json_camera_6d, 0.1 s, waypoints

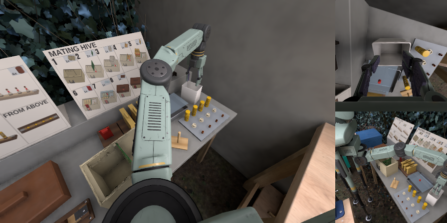R 152 -189 727, 0 69 73, 80 43 -41, 58. Base. Camera 548, 0 -69 -73
{"arm": {"position": [0.152, -0.189, 0.727], "rotation": [0.596, -0.584, 0.551, 0.803, 0.431, -0.411], "gripper": 0.058}, "base": [0.000, 0.000, 0.000]}

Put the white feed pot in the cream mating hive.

{"arm": {"position": [0.152, -0.175, 0.741], "rotation": [0.597, -0.584, 0.550, 0.802, 0.432, -0.413], "gripper": 0.058}, "base": [0.000, 0.000, 0.000]}
